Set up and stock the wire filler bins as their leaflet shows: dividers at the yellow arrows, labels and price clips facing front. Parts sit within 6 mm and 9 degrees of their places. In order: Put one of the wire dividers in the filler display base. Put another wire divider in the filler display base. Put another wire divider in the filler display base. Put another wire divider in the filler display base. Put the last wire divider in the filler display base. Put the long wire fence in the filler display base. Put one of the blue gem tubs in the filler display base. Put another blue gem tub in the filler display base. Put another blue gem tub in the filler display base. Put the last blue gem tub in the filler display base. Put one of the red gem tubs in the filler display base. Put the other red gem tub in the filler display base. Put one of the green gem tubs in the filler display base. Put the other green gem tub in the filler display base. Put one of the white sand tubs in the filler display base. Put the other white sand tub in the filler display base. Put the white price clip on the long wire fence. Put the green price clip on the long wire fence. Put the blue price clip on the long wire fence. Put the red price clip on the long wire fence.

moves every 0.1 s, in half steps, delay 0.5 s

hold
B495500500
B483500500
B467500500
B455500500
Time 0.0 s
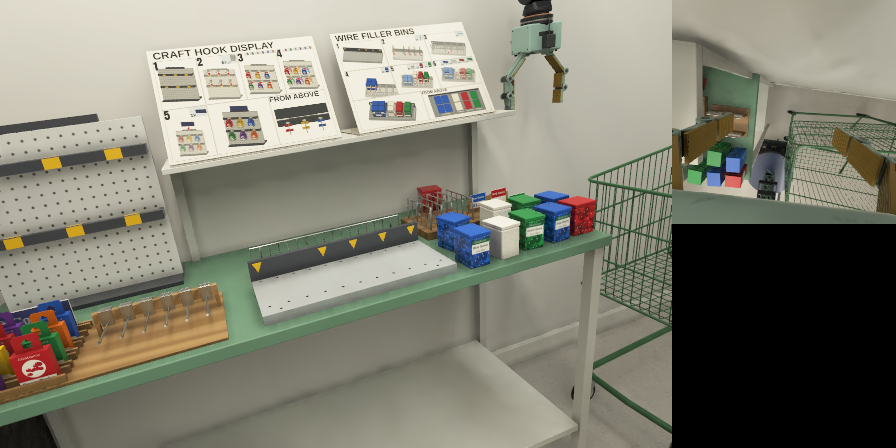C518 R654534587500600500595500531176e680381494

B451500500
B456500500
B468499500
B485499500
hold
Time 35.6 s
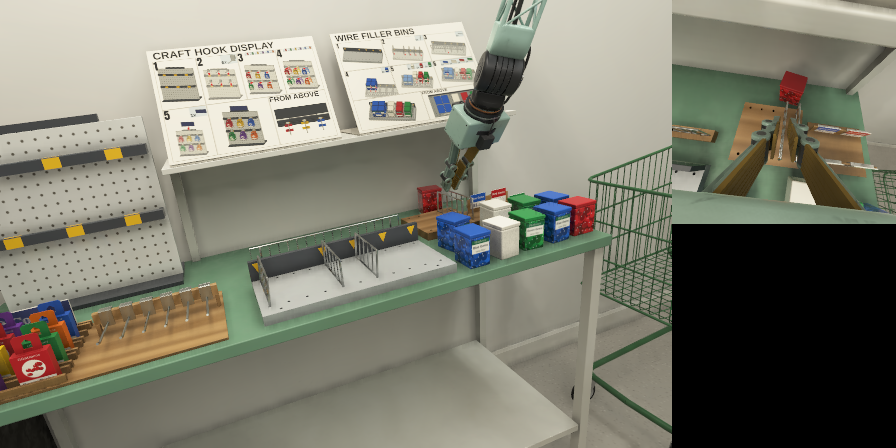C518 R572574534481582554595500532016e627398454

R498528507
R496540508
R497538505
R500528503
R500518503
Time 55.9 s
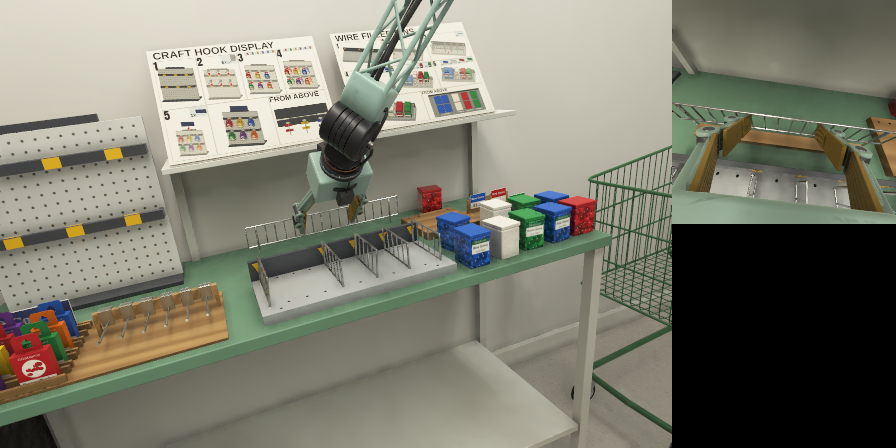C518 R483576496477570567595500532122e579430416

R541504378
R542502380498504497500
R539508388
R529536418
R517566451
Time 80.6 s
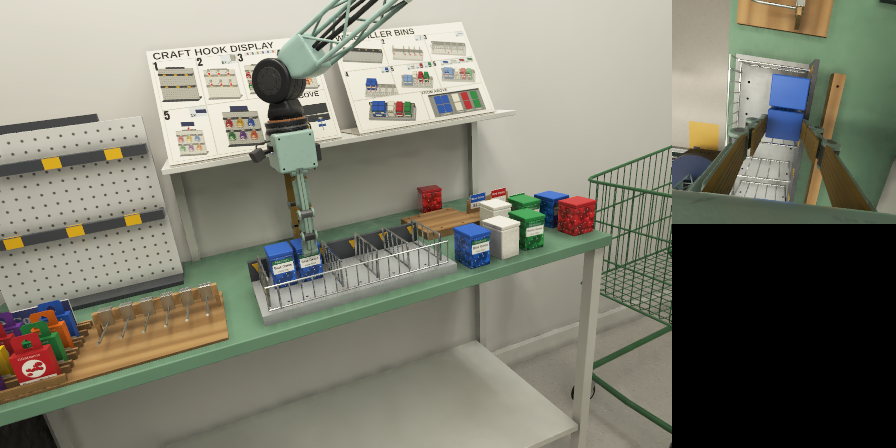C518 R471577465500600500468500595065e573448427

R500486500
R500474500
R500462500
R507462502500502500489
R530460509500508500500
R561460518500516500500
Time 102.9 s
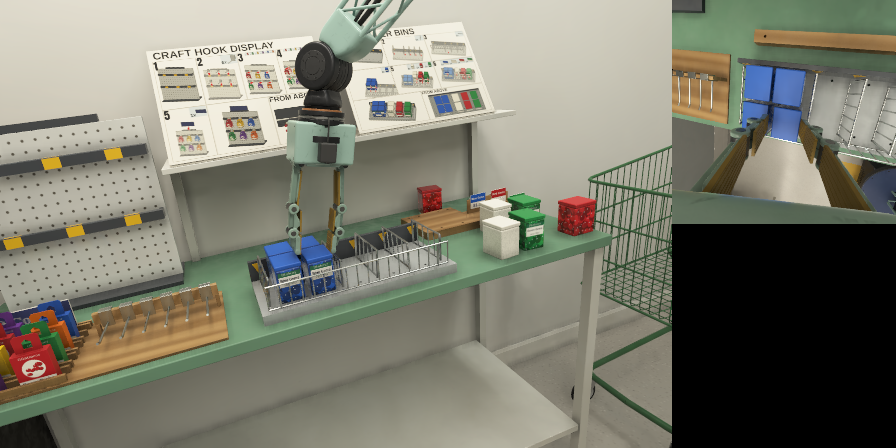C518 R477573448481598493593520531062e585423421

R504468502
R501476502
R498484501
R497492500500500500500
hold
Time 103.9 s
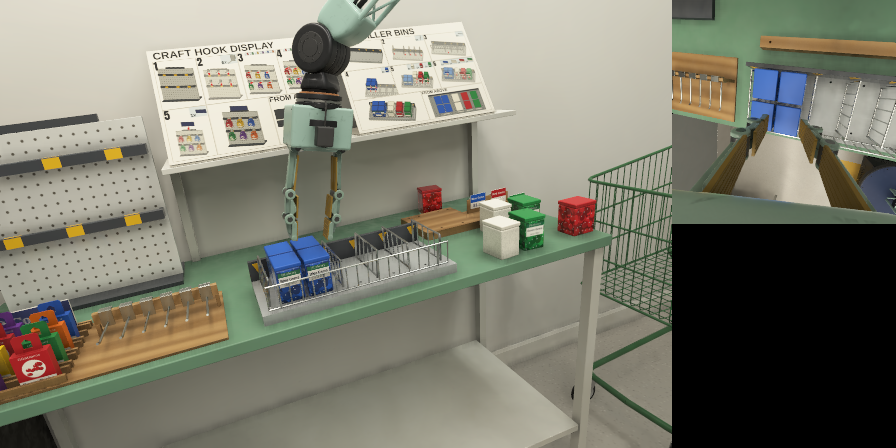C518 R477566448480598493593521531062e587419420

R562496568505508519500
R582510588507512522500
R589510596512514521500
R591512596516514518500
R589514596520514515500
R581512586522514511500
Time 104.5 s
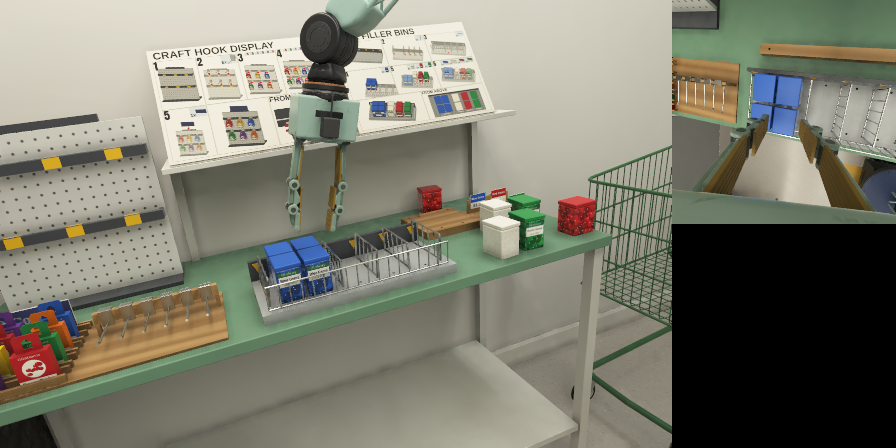C518 R480562451476597496593524529062e592413421

R571512574522514508500
R556510558519512505500
R551512549518508504500
R555518551518508501500
R561520554518508501500
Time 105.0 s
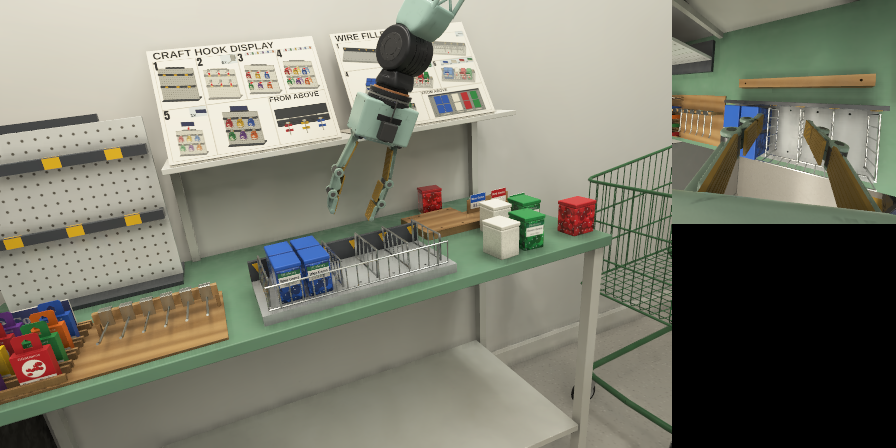C518 R502565475459590510589539523082e608401431

R570516569526512500500
R581516583533514500500
R590518594539516495500
R593516598543518489500
R594516599544518485500
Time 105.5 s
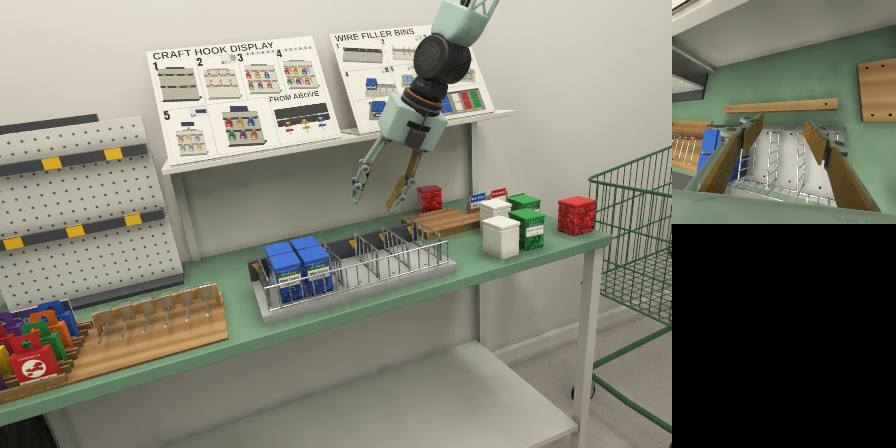C518 R516566491455585528589540521082e613398434

R595516601548520483500
R592516600548520480500
R588516598550522476500
R584518599549524474500
R573524595547524476500
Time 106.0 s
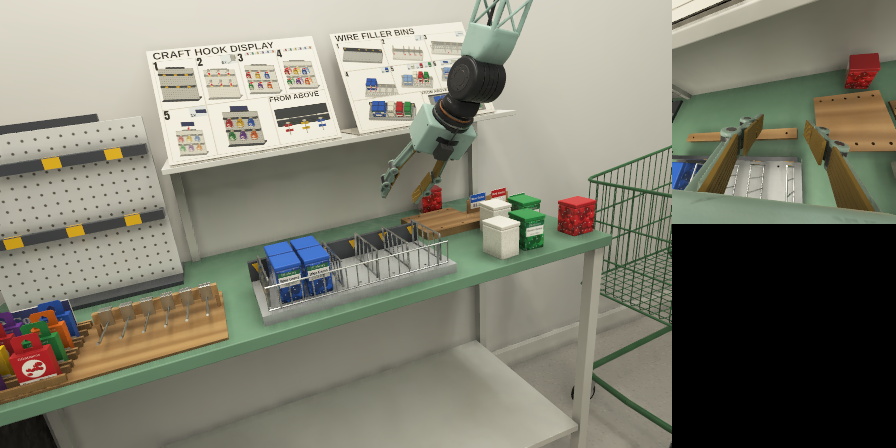C518 R536570512460574553592534522082e613400440

R547528582536518481500
R518528562
R501522540
R497514525
R496508511
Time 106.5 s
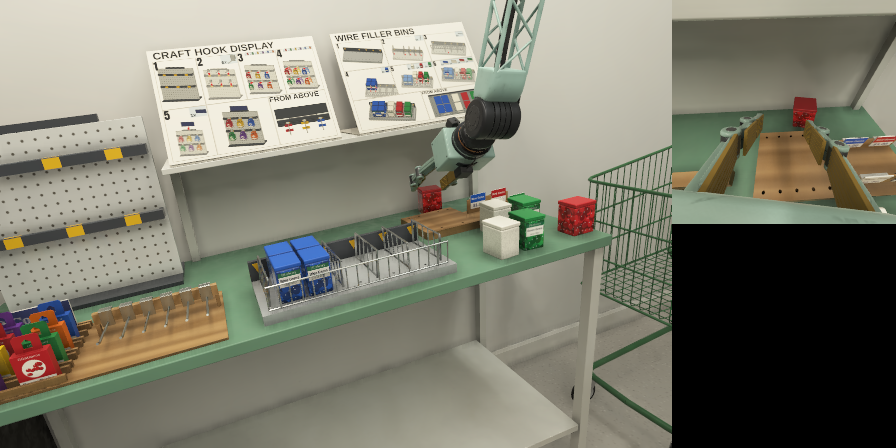C518 R559573538480553582598510518082e605415449

hold
hold
hold
hold
R500506516
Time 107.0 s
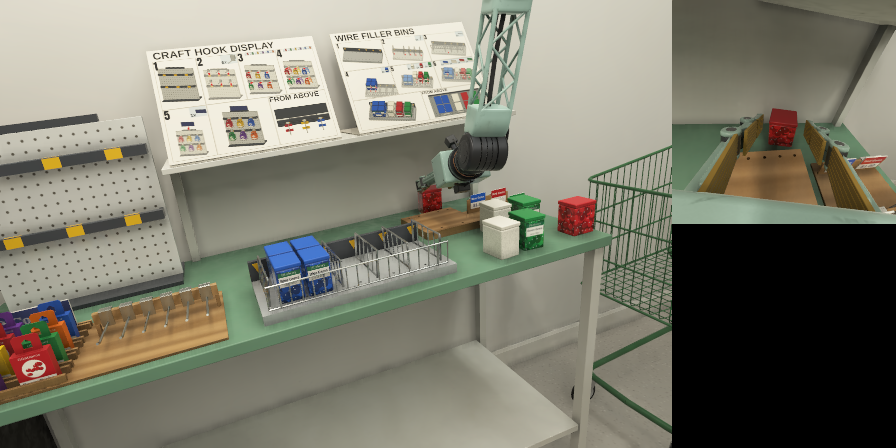C518 R566579552490541590599500511082e599430458

R499514531500498500500
R497522548
R494522551
R494520551
R494518543
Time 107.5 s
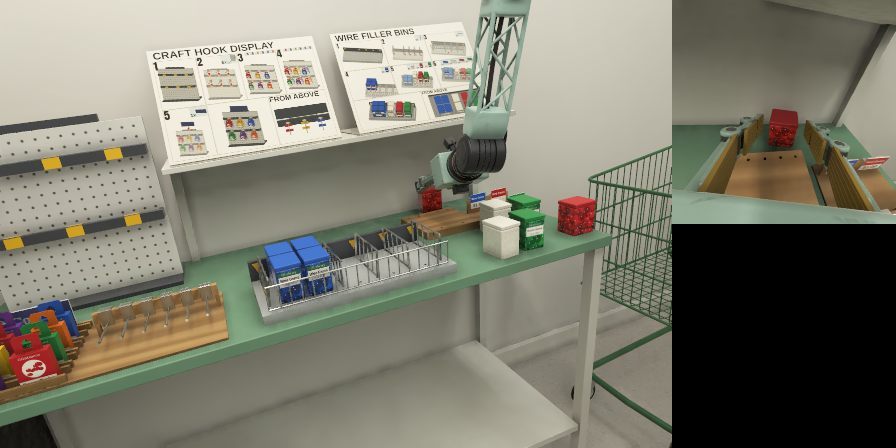C518 R565579553490541591599500511082e599430458

R496514531
R498508520
hold
hold
hold
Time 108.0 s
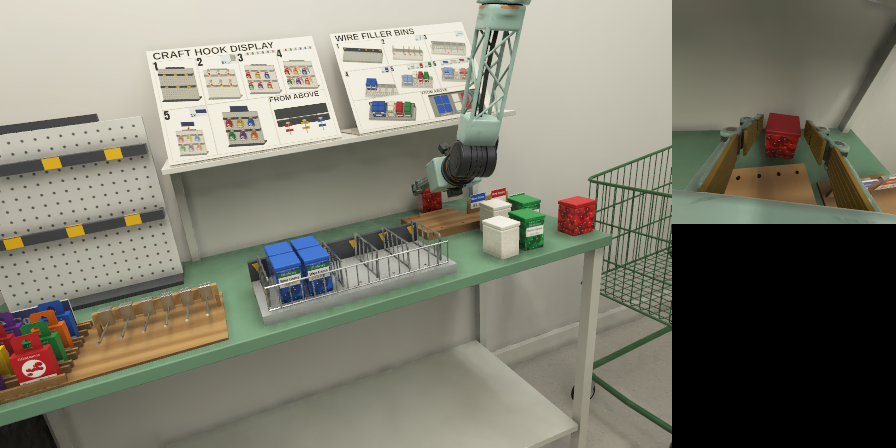C518 R564585566490541591599500511082e601438467

R500500500500498500470
hold
hold
hold
hold
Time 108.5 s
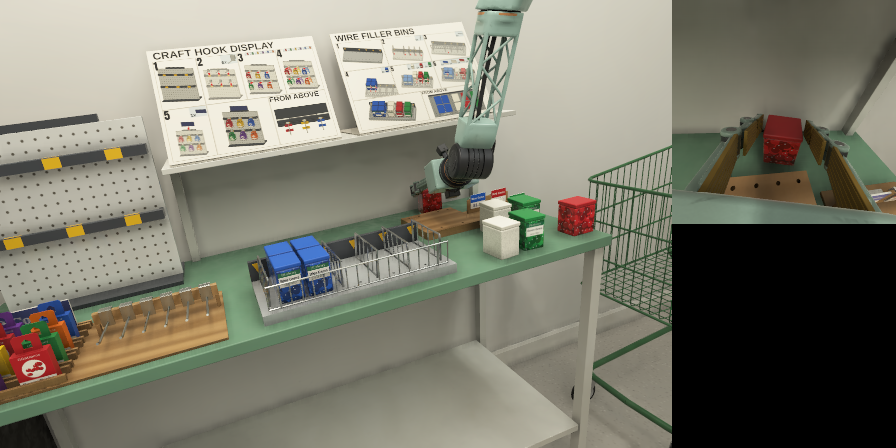C518 R564586569490541591599500511082e601439469

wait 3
R500484500
R500466500
R502452493
R505454478
R517468448
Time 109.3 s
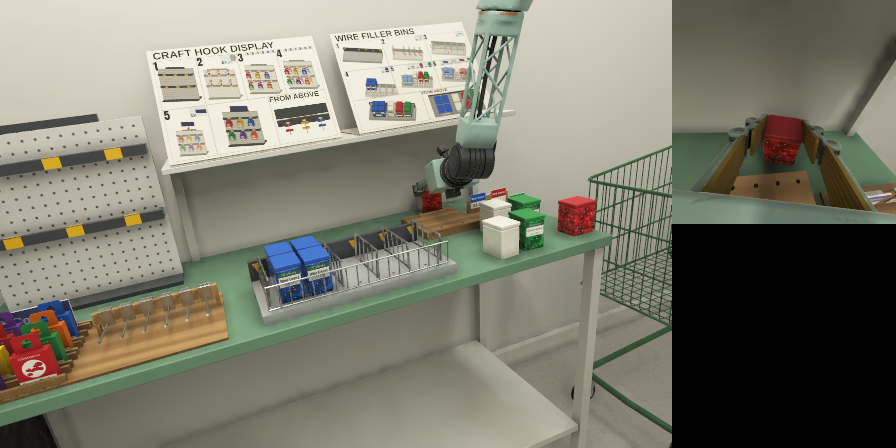C518 R564586569489541591599500512065e602439469

R528480419
R533476400
R534466391
R529464385500500497500
R518472381502496499500
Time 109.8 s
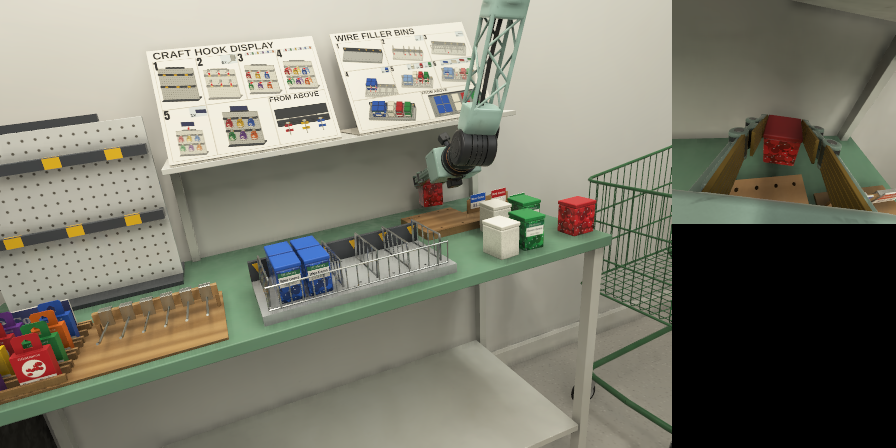C518 R565577566488541590599500513065e604432466

R506484378502492499500
R499492376502488499500
R495496374502486499500
R493500378502486499500
R493516391502488499500
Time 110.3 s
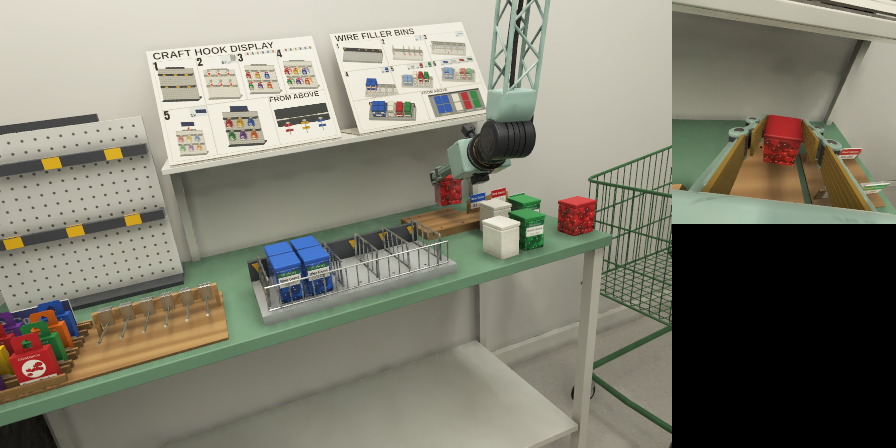C518 R573570538486541590599501515065e603420452

R495532410499490498500
R495544445500492500500
R497548477
R499538498
R500522500
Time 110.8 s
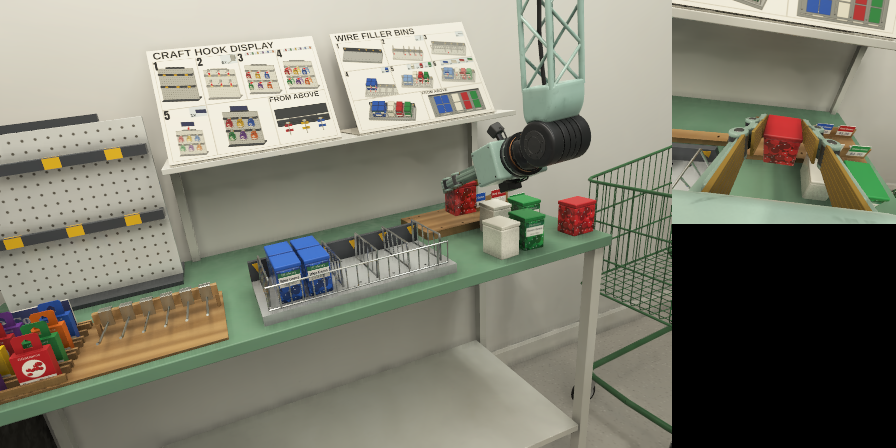C518 R572569507475541588596500527065e595416434

hold
hold
hold
hold
R502510499
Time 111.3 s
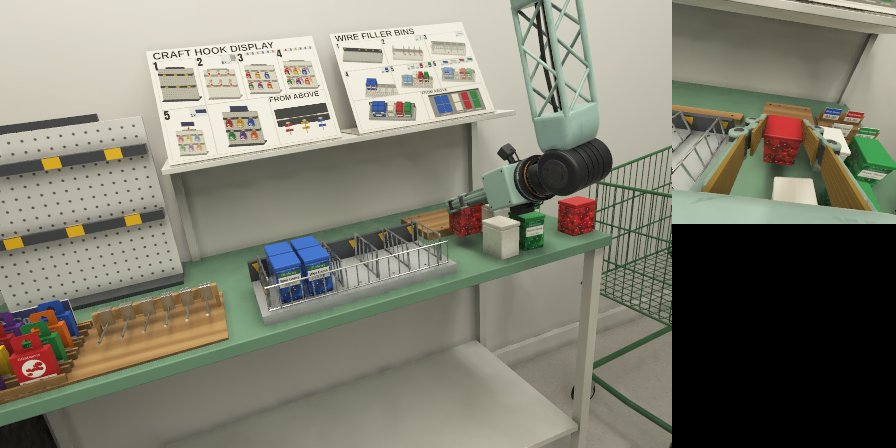C518 R571579497471540587595500532065e585427428

R502522499
R499528498
R499526498
R499518498
R500512500
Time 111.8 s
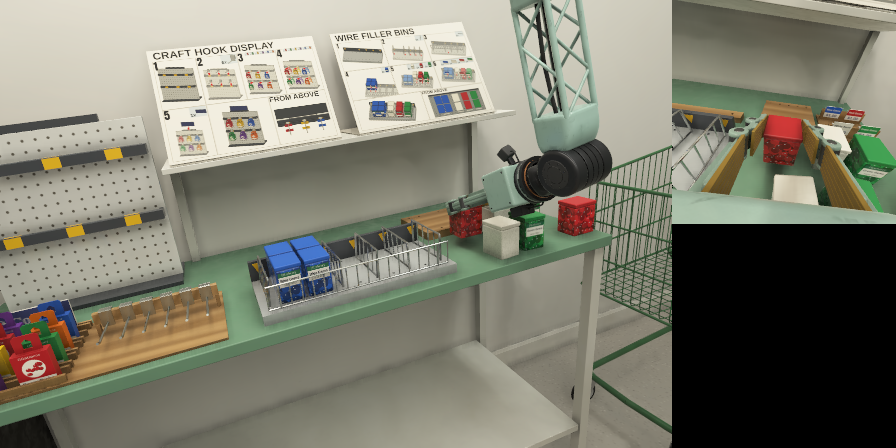C518 R571579497471541587595500532065e585427428

hold
hold
hold
R500502500500500500510
hold
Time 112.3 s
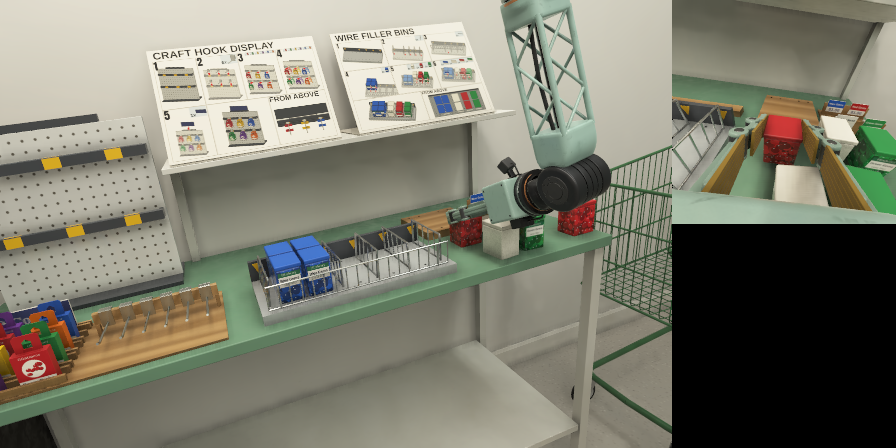C518 R571586497471540587595500532065e581434429

hold
hold
hold
hold
R500482500
R500464500
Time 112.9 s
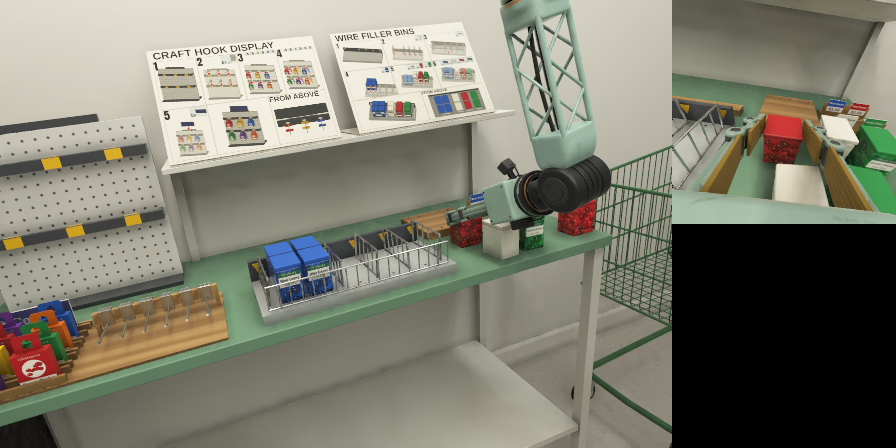C518 R571586497471540587595500532075e581435430

R502456499
R500460497497500500500
R502454493492500496500
R505446491483500495500
R502458493467500500500
R500478500453500509500
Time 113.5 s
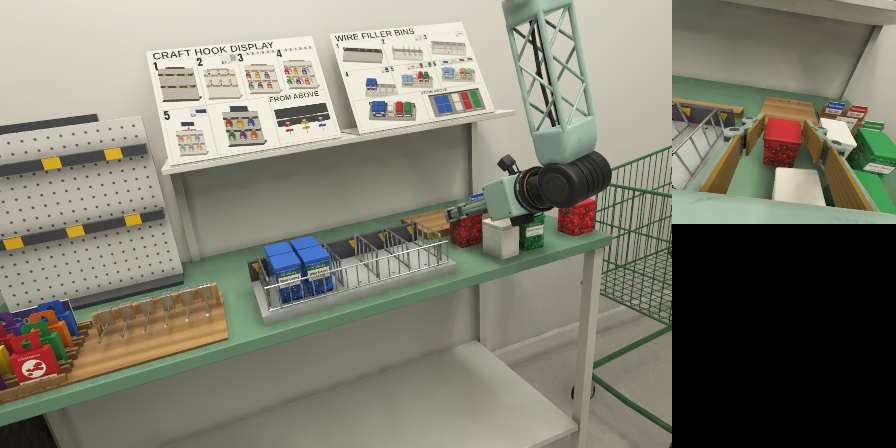C518 R571583497471540587595500532075e582431429

R498490504445500511500
R498492504440498512500
R498492504438496508500
R499492506441494503500
R498492504445492498500
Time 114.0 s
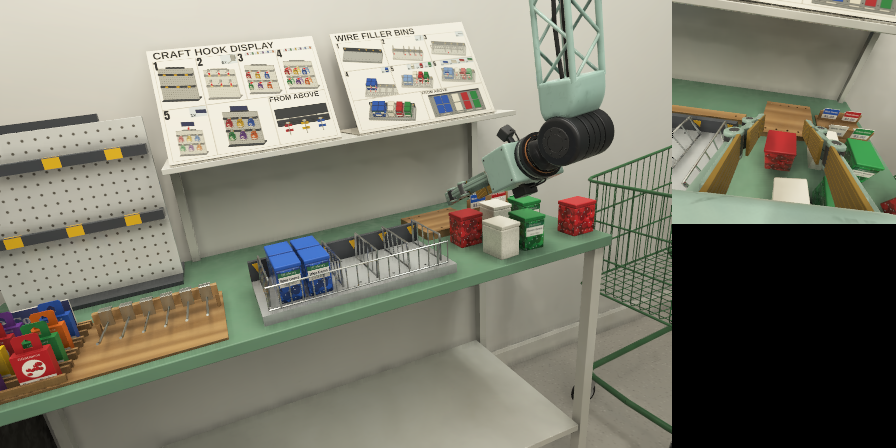C518 R572571495471550582595503532075e596411426

R501492504451492493500
R502494506459490487500
R498494504468490485500
R497494505474490483500
R494492505477490477500
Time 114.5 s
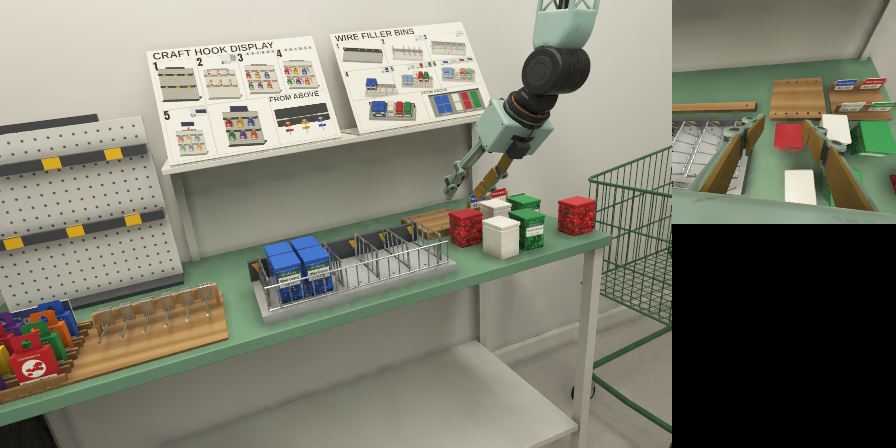C518 R571569496467579552594523525075e625389435

R494496505478488466500
R499506506479486461500
R501520507480490468500
R501528504481494479500
R498530501487498490500
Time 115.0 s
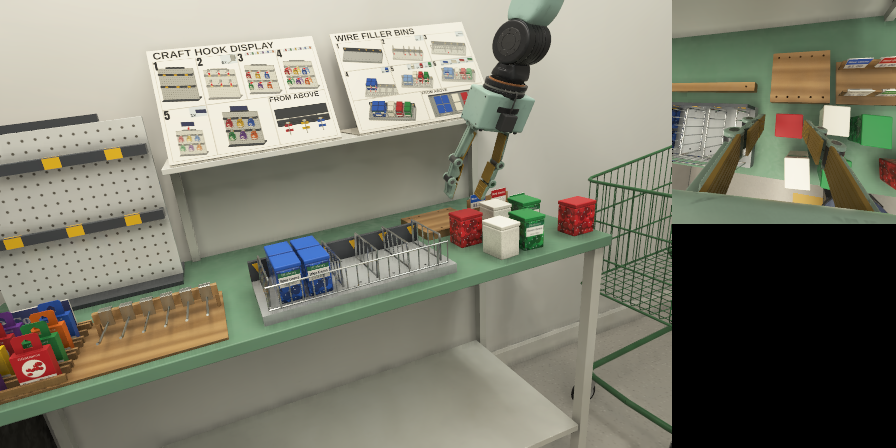C518 R572568497473594521595521524075e636385443

R499522498
hold
hold
hold
hold
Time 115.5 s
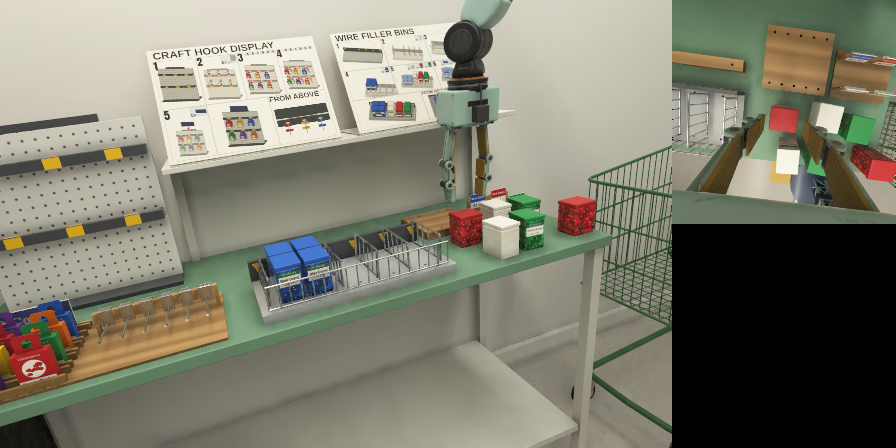C518 R571570498498600502595501531075e629393449

R498504501
R498516501
R498530501
R498540501
R500540500
